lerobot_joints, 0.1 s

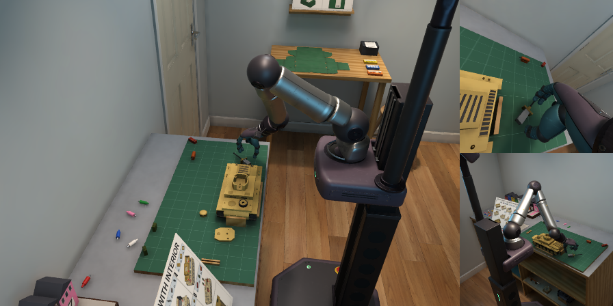R joints -10 57 -48 130 -35 -47 57, 412 -200 80, 5 -2 -100, 88 -46 5, 53, tips 15 12 124, 24 81 125, 6 81 126, -10 40 66, -22 38 59. Torso joints 801. Base. Camera 291 1112 1010, 12 -81 -58, -99 -15 0
{"j1.pos": -10.3, "j2.pos": 57.2, "j3.pos": -47.6, "j4.pos": 130.4, "j5.pos": -34.9, "j6.pos": -47.1, "j7.pos": 57.2, "grip.pos": 55, "thumb_x.pos": 15.0, "thumb_y.pos": 12.5, "thumb_z.pos": 124.3, "index_x.pos": 23.5, "index_y.pos": 80.6, "index_z.pos": 125.5, "middle_x.pos": 6.4, "middle_y.pos": 80.7, "middle_z.pos": 125.6, "ring_x.pos": -9.8, "ring_y.pos": 40.1, "ring_z.pos": 65.9, "little_x.pos": -21.5, "little_y.pos": 38.4, "little_z.pos": 59.2, "t1.pos": 800.6, "forward.pos": 0.0, "left.pos": 0.0, "turn_left.pos": 0.0}

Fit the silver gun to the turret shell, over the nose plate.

{"j1.pos": -14.6, "j2.pos": 57.3, "j3.pos": -46.8, "j4.pos": 131.1, "j5.pos": -24.4, "j6.pos": -38.4, "j7.pos": 61.7, "grip.pos": 55, "thumb_x.pos": 15.0, "thumb_y.pos": 12.6, "thumb_z.pos": 124.3, "index_x.pos": 23.5, "index_y.pos": 80.7, "index_z.pos": 125.4, "middle_x.pos": 6.4, "middle_y.pos": 80.8, "middle_z.pos": 125.5, "ring_x.pos": -9.9, "ring_y.pos": 40.0, "ring_z.pos": 66.0, "little_x.pos": -20.7, "little_y.pos": 38.6, "little_z.pos": 59.7, "t1.pos": 800.8, "forward.pos": -0.1, "left.pos": 0.0, "turn_left.pos": 0.0}
